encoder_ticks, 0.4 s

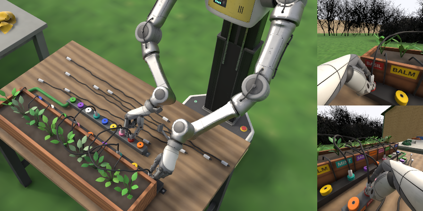R joints 40 16 -71 67 -11 -75 149, 726 -79 63, 53 21 -82, 50 -86 10, 0, tips 17 39 133, 18 63 135, 7 49 67, -12 47 60. L joints 48 19 -78 46 -12 -38 149, 825 113 63, 48 -38 -79, -76 -64 -15, 2, tips 17 -39 133, 17 -67 136, 7 -48 67, -11 -46 60. Torso joints 868. Base. Camera 1370 541 1340, -52 -38 -77, -61 79 2
2504,2230,1240,2809,1928,1199,3743,0,17,39,133,18,63,135,7,49,67,-12,47,60,2599,2269,1156,2574,1916,1613,3743,2,17,-39,133,17,-67,136,7,-48,67,-11,-46,60,868,0,0,2048

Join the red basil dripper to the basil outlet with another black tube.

2505,2226,1238,2796,1930,1205,3745,0,21,70,119,23,33,120,7,49,67,-12,46,60,2644,2305,1160,2662,2135,1564,3587,7,17,-36,133,17,-69,135,7,-48,67,-11,-47,59,867,0,0,2048
